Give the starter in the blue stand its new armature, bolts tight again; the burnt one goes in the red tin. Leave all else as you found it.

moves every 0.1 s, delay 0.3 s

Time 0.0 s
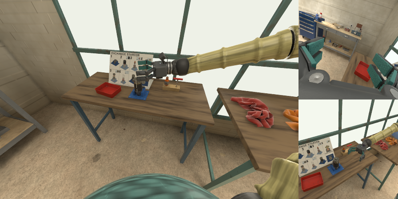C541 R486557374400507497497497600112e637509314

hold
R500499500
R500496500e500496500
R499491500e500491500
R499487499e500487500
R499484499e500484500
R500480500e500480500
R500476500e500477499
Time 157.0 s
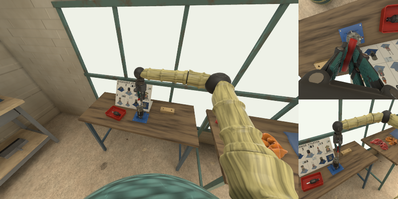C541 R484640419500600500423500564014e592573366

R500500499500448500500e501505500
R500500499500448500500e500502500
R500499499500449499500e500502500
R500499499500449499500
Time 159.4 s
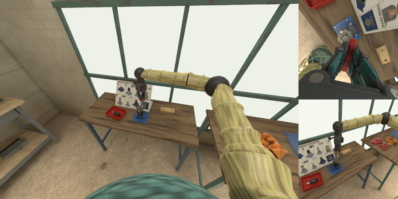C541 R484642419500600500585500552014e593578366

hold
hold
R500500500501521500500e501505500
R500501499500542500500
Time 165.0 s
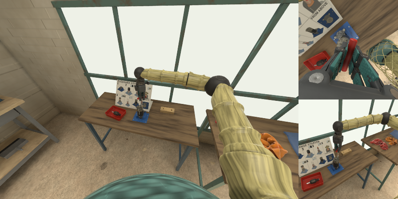C541 R484641419500600500545500411014e593578366

R500499500500448500500e500500500
R499500499500449499500e499503500
R500499500500449499500e500503500
R500498501500448500500
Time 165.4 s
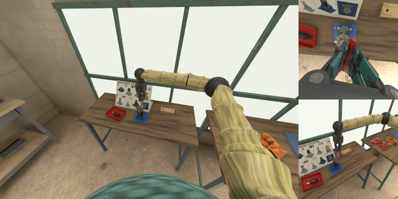C541 R484642419500600500595500468014e593579366

R500501500500458500500e500500500
R499503500500478500500
R499504500
R500504500
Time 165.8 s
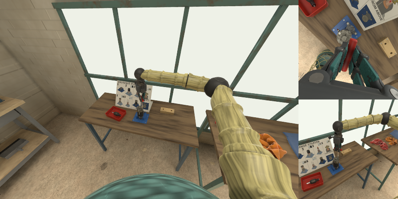C541 R484642419500600500591500542014e593579366

R500505499
R500504500
R500501500
hold
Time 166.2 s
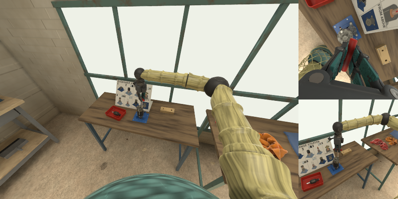C541 R484642419500600500585500552014e592579366

hold
R500500500500521500500e500501500
R500501500500542500500e500501500
R499500500500549500500e500501500
R499500499500550500500e500500500
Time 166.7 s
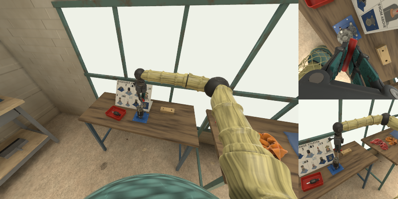C541 R484643419500600500587500549014e593579366

R499501499500550500500e500499500
R499501499500550500500e500499500
R499501499500550500500e500500500
R499500500500549500500e500502500
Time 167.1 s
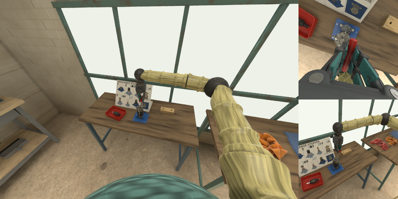C541 R484643419500600500597500477014e592579366

R499500500500550501500
R499500500500550501500e500498500
R499500499501550501500e501502500
R499500500501550500500
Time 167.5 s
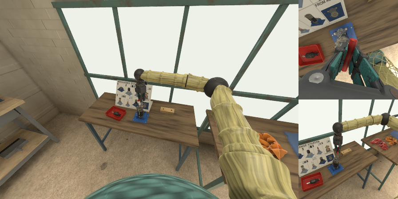C541 R484643419501600500556499417014e592580367

R499500500500550501500e500498500
R499500500501550501500e501503500
R498500500501550500500
R498501500500550501500e500499500
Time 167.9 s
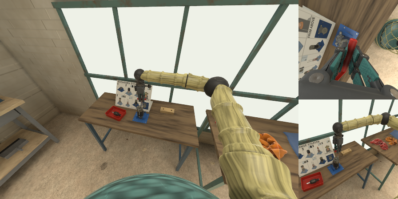C541 R484644419501600500483500401014e592579366

R498500500501550500500e502502499
R499500500501550500500
R499501501500550501500e500498500
R499501501501550501500e501502500
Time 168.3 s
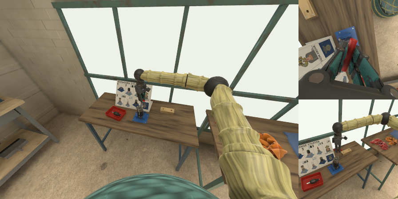C541 R484643419501600500421500439014e592578367

R499501501501550500500
R499501501501550501500e500498500
R499501501501550500500e502501499
R500501501501550500500e503502499
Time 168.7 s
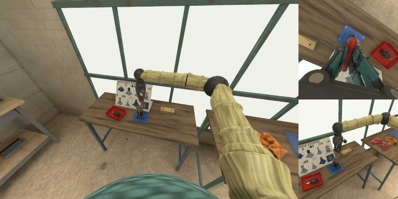C541 R484644419501600500401501510014e592579367

R500501501501550500500e501500500
R500501500501550500500
R500501500501550500500e500498500
R500501500501549500500e500500500
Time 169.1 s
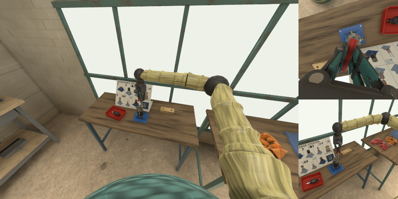C541 R484644419500600499435501576014e592578367

R500499501500539500500
R500495501500517500500
R500492500501494500500e501499500
R499493499501476500500e500499500
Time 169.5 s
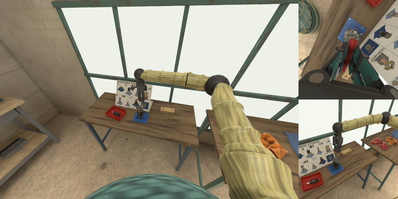C541 R484643419500600500502500600014e592576367

R500497499500463500500e500500500
R500499500500455500500e501504500
R499499500500450500500
R499500499500448500500e500501500
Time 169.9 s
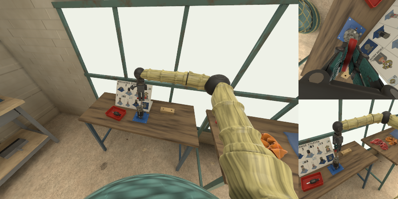C541 R484641419500600500486500599014e592575367

R499499499500448500500e500502500
R500500500500449500500e500502500
R500499500500449500500e498502501
R500499499500449499500e500502500
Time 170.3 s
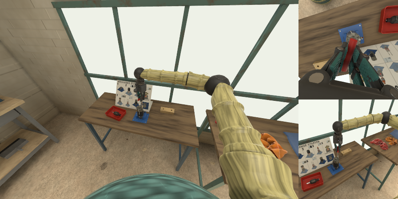C541 R484641419500600500422500563014e592576367

R499499499500448500500e500500500
R499500499500449500500e500501500
R500500500500449500500e500502500
R500500500500449500500e500502500
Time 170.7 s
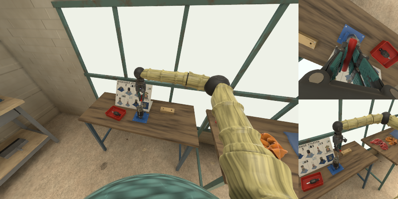C541 R484641419500600500400500491014e592577366

R500500499500448500500e501502500
R500499499500448500500e501502500
R500500499500449500500e500500500
R500501499500448499500e500503500
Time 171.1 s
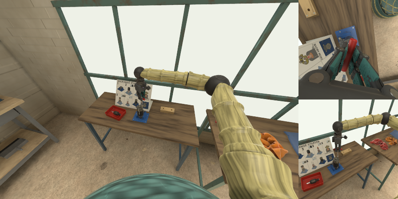C541 R484640419500600500435500424014e592577366

R500499500500448500500
R500499500500449500500e500499500
R501500499500449500500e500502500
R500500500500448500500e500502500
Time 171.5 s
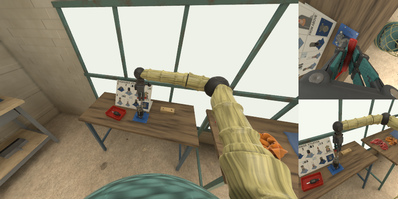C541 R484642418500600500508500400014e592579366

R500499501500448500500e500500500
R500500500500449500500e501503500
R500500499500449500500
R500500500500448500500e500501500
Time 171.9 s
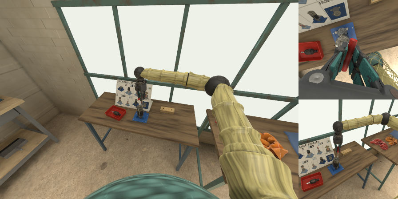C541 R484640419500600500576500435014e592578366

R500500500500448500500e500504500
R500499501500448500500e500502500
R499498501500458500500
R499502499500478500500
